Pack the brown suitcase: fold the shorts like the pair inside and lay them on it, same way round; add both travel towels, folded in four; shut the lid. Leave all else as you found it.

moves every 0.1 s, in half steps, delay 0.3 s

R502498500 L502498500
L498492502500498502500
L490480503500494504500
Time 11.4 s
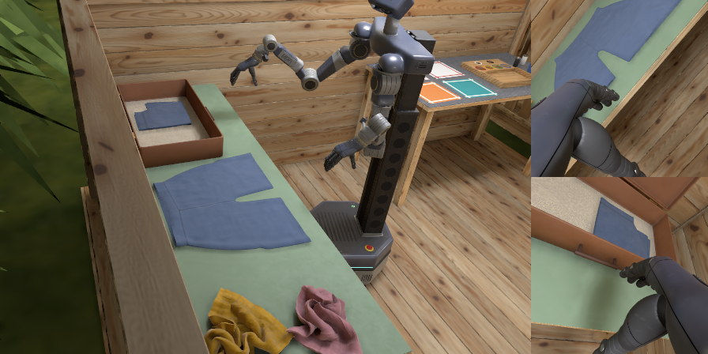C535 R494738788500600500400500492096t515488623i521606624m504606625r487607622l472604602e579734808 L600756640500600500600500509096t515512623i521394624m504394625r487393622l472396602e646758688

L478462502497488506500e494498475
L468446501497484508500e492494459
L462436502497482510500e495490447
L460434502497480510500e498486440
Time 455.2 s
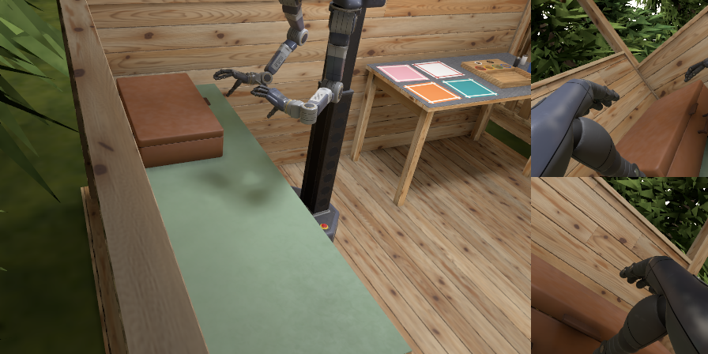C535 R468740784424557469448418478096t515488623i521605624m504606625r487605621l473600605e562691855 L516713686439564547551577461096t515512623i521395624m504394625r487393622l473399604e591707715

hold
hold
hold
hold
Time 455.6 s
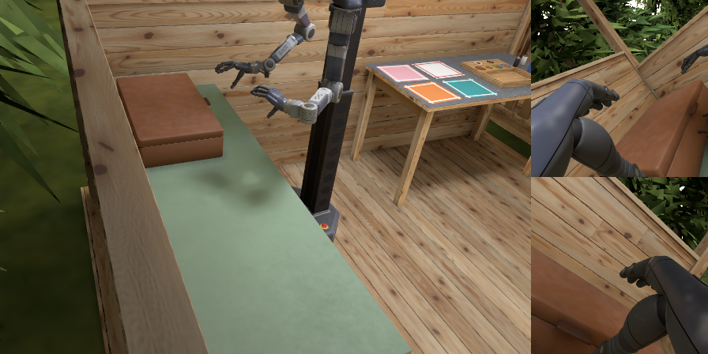C535 R471732784430565471440424475096t515488623i521605624m504606625r487607622l472604602e570686858 L516713686439564547551577461096t515512623i521394624m504394625r487393622l473399604e591707715

hold
hold
hold
hold
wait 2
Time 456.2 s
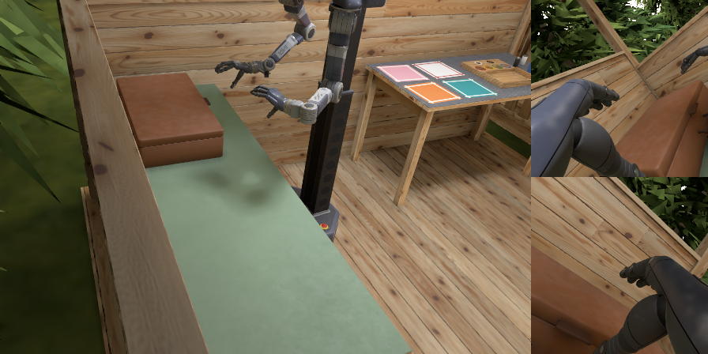C535 R471732784430565471440424475096t515488623i521605624m504606625r487607622l472604602e570686858 L516713686439564547551577461096t515512623i521394624m504394625r487393622l472399604e591707715

R500500500
hold
R502500502
hold
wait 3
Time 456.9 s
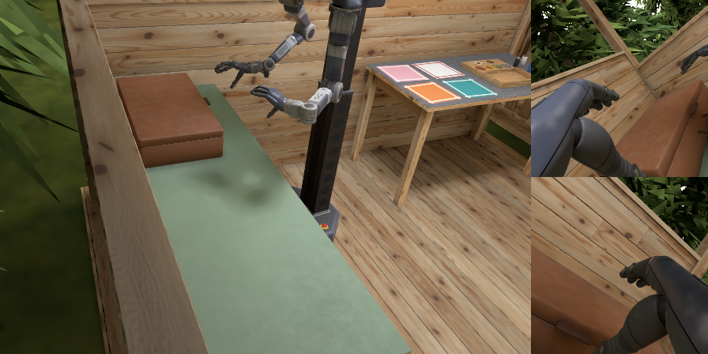C535 R470732784430565471440424475096t515488623i521605624m504606625r487607622l472604602e570686857 L516713686439564547551577461096t515512623i521394624m504394625r487393622l472399604e591707715

hold
hold
hold
hold
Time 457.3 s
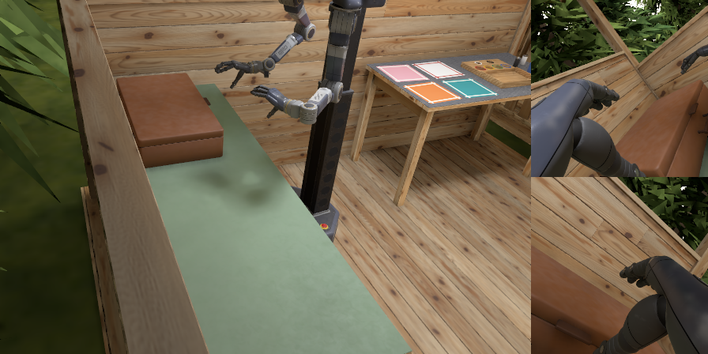C535 R470732785430565471440424475096t515488623i521605624m504606625r487607622l472604602e570686858 L516713686439564547551577461096t515512623i521394624m504394625r487393622l472399604e591707715

hold
hold
hold
hold
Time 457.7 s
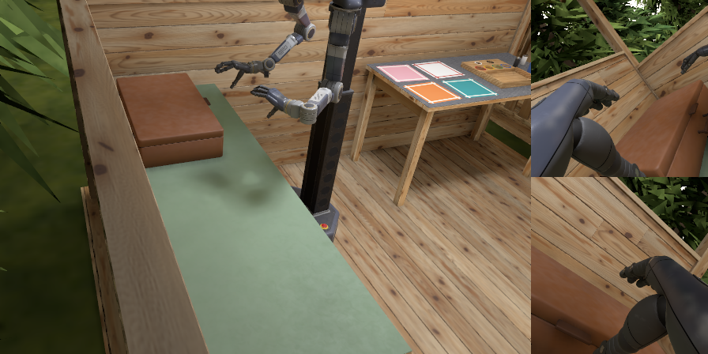C535 R470732785430565471440424475096t515488623i521605624m504606625r487607622l472604602e570686858 L516713686439564547551577461096t515512623i521394624m504394625r487393622l472399604e591707715

done
